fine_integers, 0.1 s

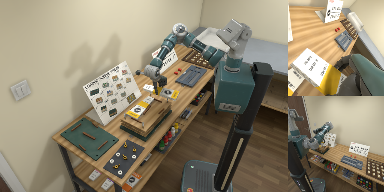R 443 -97 211, -14 2 -99, -17 -99 1, 63, tips 15 8 124, 24 84 125, 6 86 125, -11 42 56, -22 42 51. Base. Camera 252 1054 1062, 19 -77 -61, -97 -24 0
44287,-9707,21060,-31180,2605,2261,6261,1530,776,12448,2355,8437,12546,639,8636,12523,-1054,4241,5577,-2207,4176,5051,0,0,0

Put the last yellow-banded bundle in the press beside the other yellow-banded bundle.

44581,-8464,20911,-31378,10,2152,4770,1691,3164,12168,2251,7222,12450,612,7411,12310,-1076,4264,5551,-2166,4175,5045,3,14,-1
